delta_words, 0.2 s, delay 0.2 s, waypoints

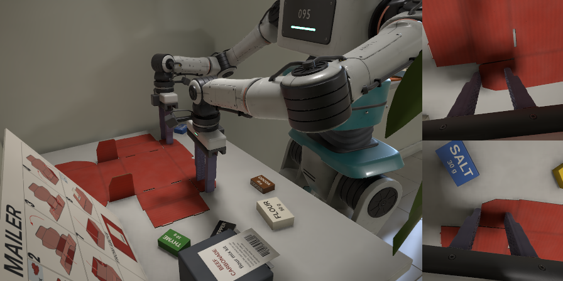R -164 440 951, -2 99 -10, 45 -8 -89, 47. L -24 441 670, -4 100 7, -45 -8 89, 47. Base. Camera 1256, -1 43 90, 100 2 0

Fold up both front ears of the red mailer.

R right 5 up 21 near 9 tipnear 1 close 1 L left 3 up 22 away 8 tipaway 1 tipleft 1 close 1 B500500500
